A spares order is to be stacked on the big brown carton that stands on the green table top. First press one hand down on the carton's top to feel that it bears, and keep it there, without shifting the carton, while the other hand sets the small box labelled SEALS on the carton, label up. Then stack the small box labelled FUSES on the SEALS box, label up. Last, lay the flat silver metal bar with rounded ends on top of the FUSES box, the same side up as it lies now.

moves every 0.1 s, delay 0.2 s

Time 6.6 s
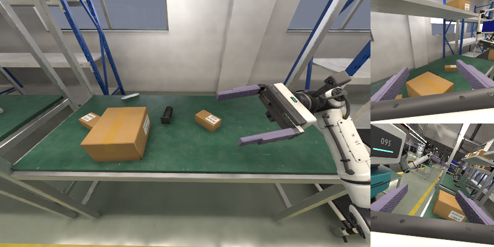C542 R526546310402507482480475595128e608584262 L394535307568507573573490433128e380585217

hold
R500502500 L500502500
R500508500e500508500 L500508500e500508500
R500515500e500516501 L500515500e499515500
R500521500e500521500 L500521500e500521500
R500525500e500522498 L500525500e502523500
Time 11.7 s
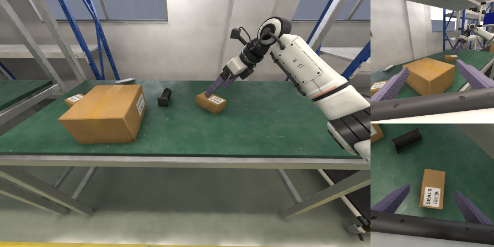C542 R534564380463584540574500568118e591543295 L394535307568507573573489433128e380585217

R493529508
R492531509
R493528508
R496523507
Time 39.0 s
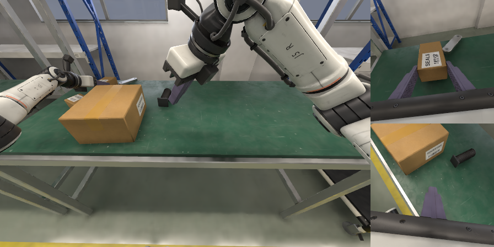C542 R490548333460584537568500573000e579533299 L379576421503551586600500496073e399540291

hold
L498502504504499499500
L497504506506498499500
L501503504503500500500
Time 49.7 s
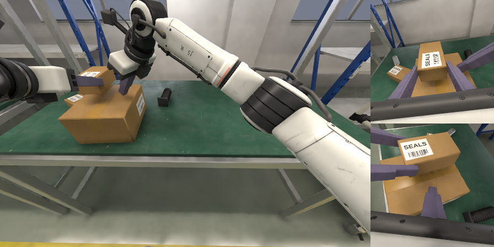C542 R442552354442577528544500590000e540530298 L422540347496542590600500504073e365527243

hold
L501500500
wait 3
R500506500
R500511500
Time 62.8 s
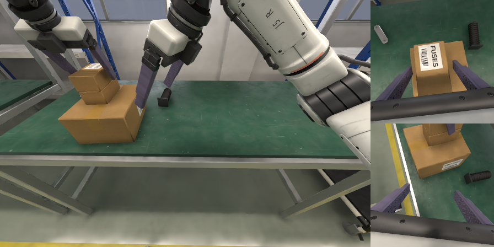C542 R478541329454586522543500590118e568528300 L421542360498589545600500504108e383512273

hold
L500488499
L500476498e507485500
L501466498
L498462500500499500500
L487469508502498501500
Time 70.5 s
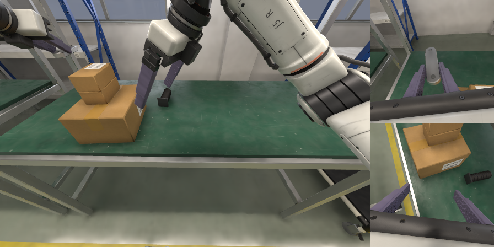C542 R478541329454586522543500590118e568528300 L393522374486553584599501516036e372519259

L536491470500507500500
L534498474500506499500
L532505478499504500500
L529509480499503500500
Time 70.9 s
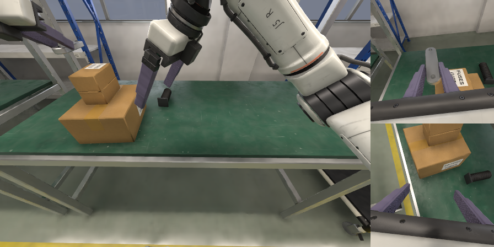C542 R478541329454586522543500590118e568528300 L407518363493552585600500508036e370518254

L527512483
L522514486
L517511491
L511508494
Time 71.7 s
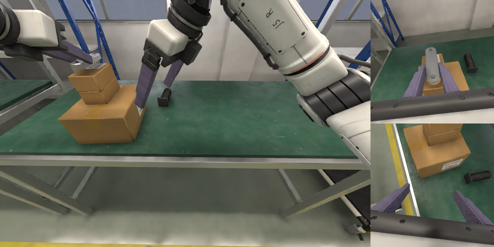C542 R478541329454586522543500590118e568527300 L422526353495554584600501505036e370518254

L499505499501500500500
L499511499
L499511499
L500508500500500500535
hold
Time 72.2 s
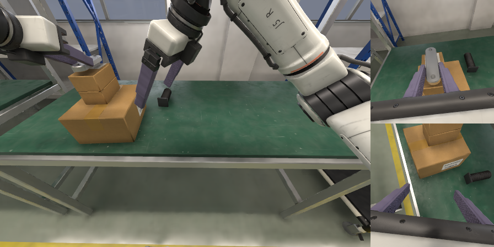C542 R478541329454586522543500590118e568528300 L422529353495553585600500505036e369520253

hold
hold
hold
hold
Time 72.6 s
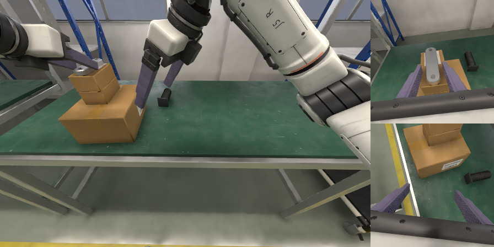C542 R478541329454586522543500590118e568528300 L422530353496553585600500505071e369521253

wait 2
L500489495
L499477490499500500540
L499472484495499499540e505484501
L500473480491499499540e508479504
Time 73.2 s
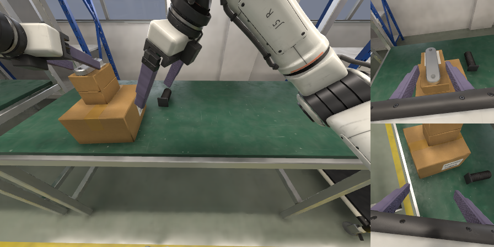C542 R478541329454586522543500590118e568528300 L422527352496553585600500505071e369519253

L500476477486499499540e511476508
L499480475482499499538
L500483476483499499500
L500485479485499500500
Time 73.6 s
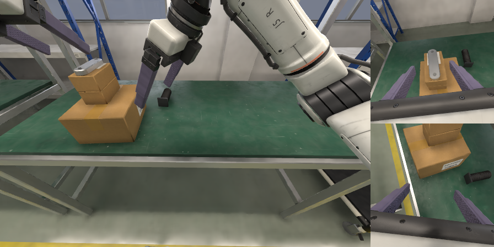C542 R478541329454586522543500590118e568528300 L421515343496566575600500506110e373509256

L500489484489499500500
L500493490493499500500
L499497496
L500499499
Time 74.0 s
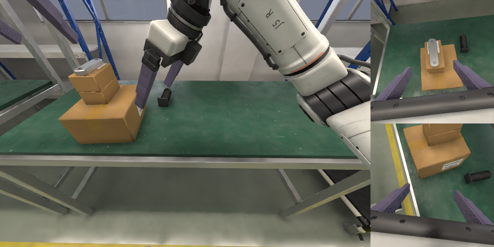C542 R478541329454586522543500590118e568528300 L421509334496580560600500507119e378502259

hold
hold
hold
hold
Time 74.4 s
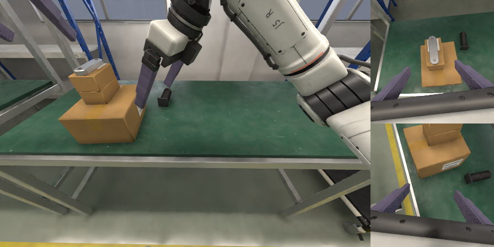C542 R478541329454586522543500590118e568528300 L421509333495581559600500507119e378502259

hold
hold
hold
hold
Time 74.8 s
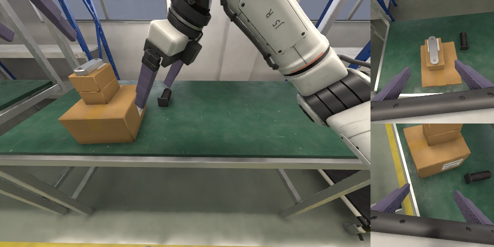C542 R478541329454586522543500590118e568528300 L421509333495581559600500507119e378502259

hold
hold
hold
hold
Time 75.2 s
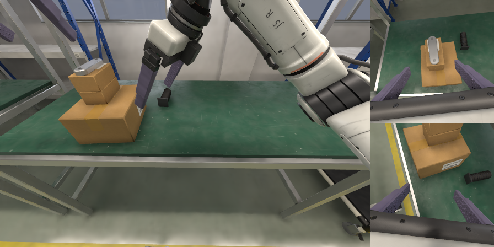C542 R478541329454586522543500590118e568528300 L421509333495581559600500507119e378502259

done
